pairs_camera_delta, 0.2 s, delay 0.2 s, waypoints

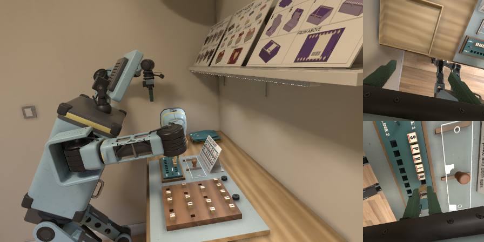R -34 175 1171, 8 97 24, 98 -11 14, 16. L -191 -144 1482, 8 97 24, 16 23 -96, 110. Base. Camera 554, -8 -97 -24

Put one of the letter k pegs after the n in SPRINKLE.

R: position x=+2 y=+23 z=+6 rotation rx=+0.5 ry=+0.6 rz=+0.2 grip=-16 | L: position x=+0 y=+0 z=-1 | base forward=+0 left=+1 turn_left=+0.0
